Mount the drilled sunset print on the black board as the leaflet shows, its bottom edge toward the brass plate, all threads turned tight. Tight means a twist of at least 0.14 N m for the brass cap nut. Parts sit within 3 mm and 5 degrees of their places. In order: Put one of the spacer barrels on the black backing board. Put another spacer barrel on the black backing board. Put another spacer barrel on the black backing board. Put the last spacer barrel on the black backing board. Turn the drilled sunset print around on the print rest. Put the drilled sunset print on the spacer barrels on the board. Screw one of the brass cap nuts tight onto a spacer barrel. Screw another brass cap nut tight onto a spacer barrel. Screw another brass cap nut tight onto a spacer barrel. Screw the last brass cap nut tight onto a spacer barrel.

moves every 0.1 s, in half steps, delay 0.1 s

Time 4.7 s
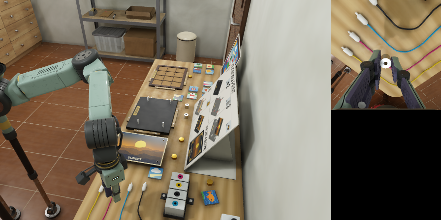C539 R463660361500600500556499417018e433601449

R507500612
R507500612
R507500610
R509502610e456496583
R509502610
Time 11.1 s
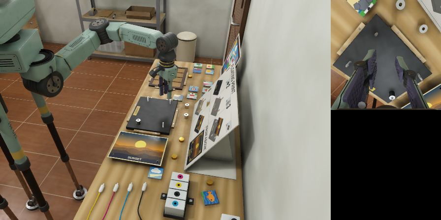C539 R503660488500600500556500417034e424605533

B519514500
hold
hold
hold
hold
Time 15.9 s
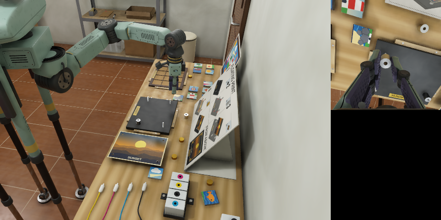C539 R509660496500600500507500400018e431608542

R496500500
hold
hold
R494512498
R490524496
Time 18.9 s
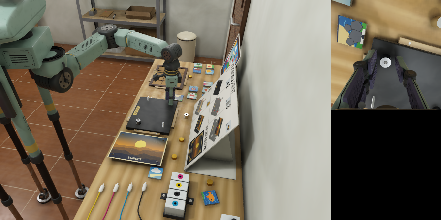C539 R506671496500600500510500400037e429612544

R485470534496438498500
R485492544494420498500
R483500546494416498500
R483500546494416498500
R483500546494414498500
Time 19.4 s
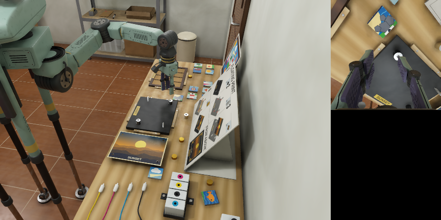C539 R503664505503600497559496419044e421609548

R483500546494414498500
R485500544494416498500
R489500540494416498500
R495500536494416500500
R503500530492416500500
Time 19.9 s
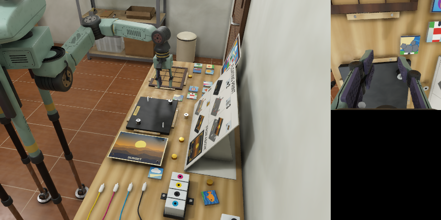C539 R499664516508600496598491484044e409607551

R513500520490416500500
R522500513490416500500
R530500505490418500500
R538500499488416500500
R544498493486414500500
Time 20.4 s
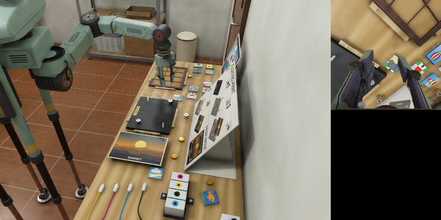C539 R503665521511599495582494557044e409604550

R546498491486416500500
R548500489486416500500
R550500489486416500500
R550500491486416500500
R548500491486418500500
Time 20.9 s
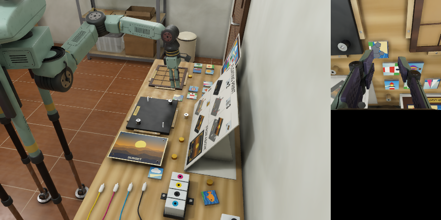C539 R516664519516598493512505599044e420601546

R548500491484416500500
R546500491484416500500
R546500491484416502500
R548498489482418502500
R548498491482418502500
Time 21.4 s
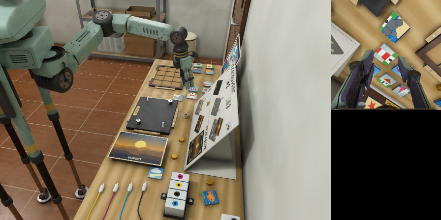C539 R528665517520598493446517583044e427599541

R548500491480416501500
R548500489478416503500
R548500489478418503500
R548500491478420501500
R548500491478420501500
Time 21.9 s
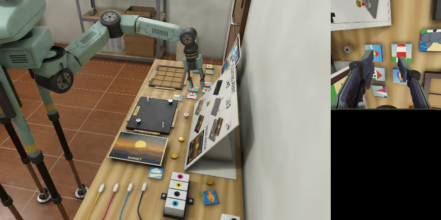C539 R541664514523597491405525519044e437598535

R548498491476418501500
R548498489476418501500
R548498491476418501500
R548500491476418503500
R548500491476420503500
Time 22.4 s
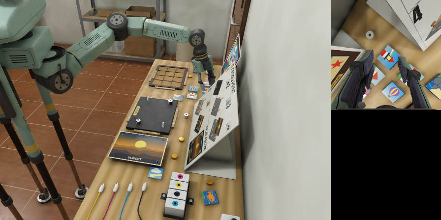C539 R554664511529595489422517440044e448599526

R548500489476420501500
R542500491478428501500
R530502495484446502500
R518502496492468500500
R508502498496484500500
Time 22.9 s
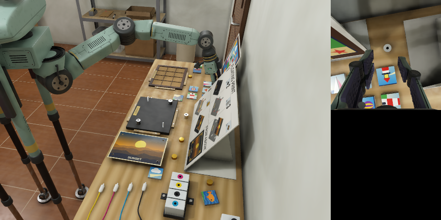C539 R564664509532594490468502405044e454600520

hold
hold
R504520496502502498485
R510538492
R512548488
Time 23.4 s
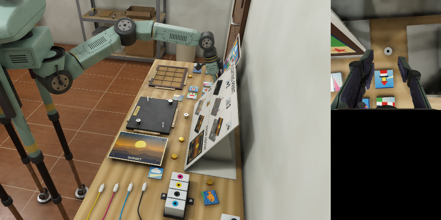C539 R566666509533594492474500403043e455601519

R514546490
R514544494
R514540496
R510530496
R506516498
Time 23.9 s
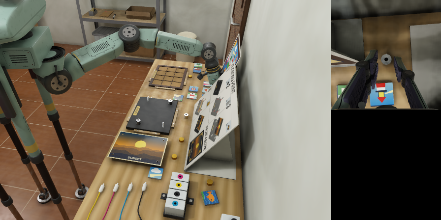C539 R569678507533594492474501403029e459608517

hold
hold
R500500500500500500483
hold
hold
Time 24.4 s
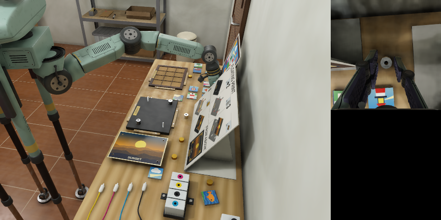C539 R570680507534594492474501403028e460609516

R500502500
hold
hold
R500502500500500500492
hold
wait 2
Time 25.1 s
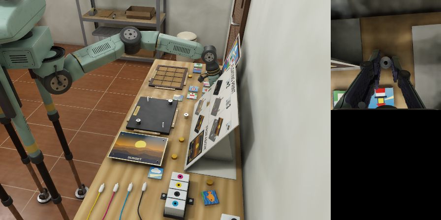C539 R570680507534594492474501403019e460609516

hold
R492478502
R484454504
R478438505
R478438505
R480436505
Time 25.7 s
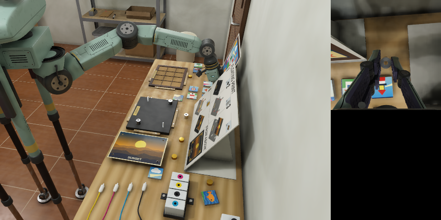C539 R566671508534594492474501403019e457604518

R474438507500504502500
R446458511498516502500
R414482516498526500500
R397498519500532500500
R393500517500534502500
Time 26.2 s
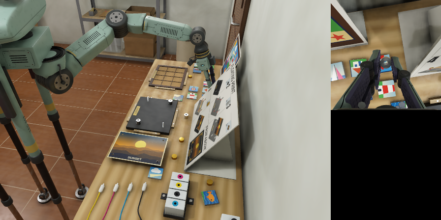C539 R552660510533594488462501407019e445594526

R396502509498534502500
R396504503498534502500e417504554
R392502497500534502500e415514552
R394500489500534502500e419528550
R396500483498534502500e423524540
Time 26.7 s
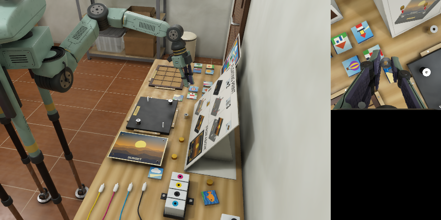C539 R525660512528594479437502423019e422591541

R395502479498534502500e423516532
R395502477500534502500
R397500475500534502500
R397502475498534502500
R399502475498532502500
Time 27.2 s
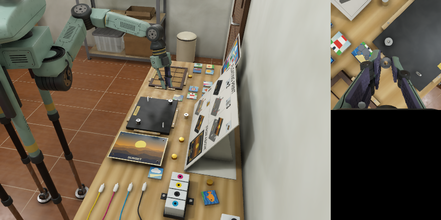C539 R497660506520594472417501445019e401594548

R413502480498528502500
R428500484500524502500
R452500489500518502500e470514505
R470500493500510502500
R486502496498504502500
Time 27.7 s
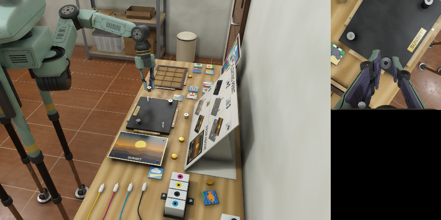C539 R479660502513594469407501463018e386596550

hold
hold
hold
R500512504
R500526508
R500534506
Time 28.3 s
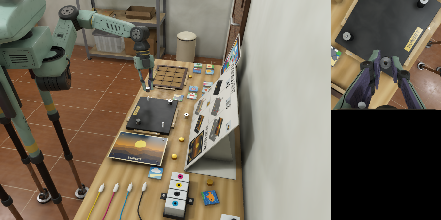C539 R478662502512594468407500464018e385598551

R500532502
R500526500
R500522500
R500522500
R500526500
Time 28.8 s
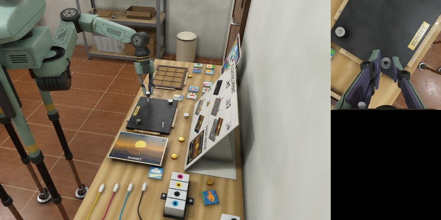C539 R478669503512594468407500464018e386600552

R500526500
R500526500
R500520500
R500510500
R500504500
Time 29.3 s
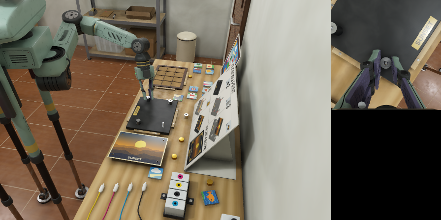C539 R478675502512594468407500464018e387603552

hold
hold
R500500500500502500515
hold
R500500500500500500500
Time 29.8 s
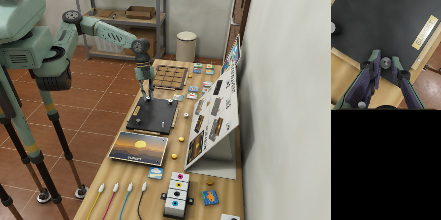C539 R478676502512594468406500465020e387603553

hold
hold
hold
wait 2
R500460498500504500510
R504426496500514500500
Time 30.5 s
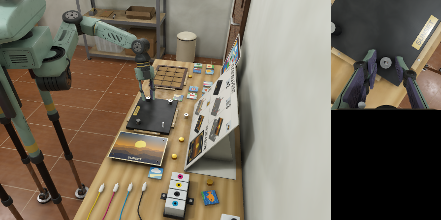C539 R478675502512594468406500465034e387603553

R512434492498538500500
R518472486494562502500e564534508
R524494483492578504500
R524500483492584504500
R524500483492586502500
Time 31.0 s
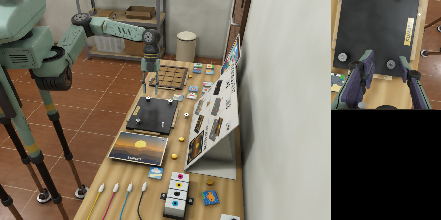C539 R482664500494592462401499512044e398605553

R526500483492586502500
R526500483494586502500
R526502483494584502500
R526500483494586502500e589478454
R526500485494586502500e581456446
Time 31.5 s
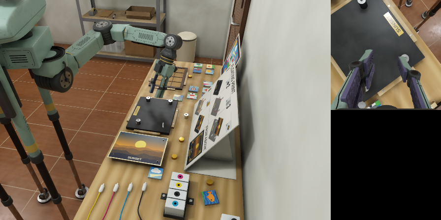C539 R489664495465589472439501579044e424612547

R526498485494584500500e572452444
R526500485492586500500e567470446
R526500485492586500500e559470446
R528500485492588502500e553480447
R528498485490588500500e545490455
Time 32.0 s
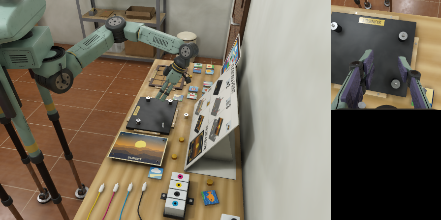C539 R496664491452588499511507599044e443603533

R528500485488586500500e535488461
R530500485484586500500e525480465
R530500485484584500500e519488474
R530500485482582500500
R530502483480584499500
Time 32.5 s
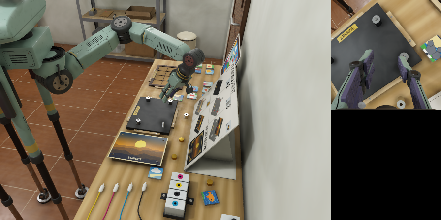C539 R504664487463590524581519555044e452600522

R528502483478584499500
R528500483478584499500
R530500483478584499500
R530500483478584501500
R530500483476584501500
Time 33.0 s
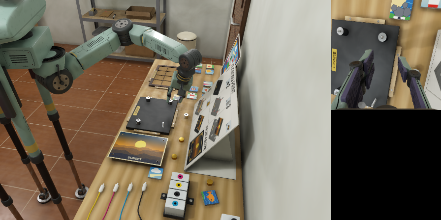C539 R512664482483595526595523479044e453603523

R530500483478582501500
R531502481478584501500
R529502481478584501500
R528500483476584499500
R528500483476582499500
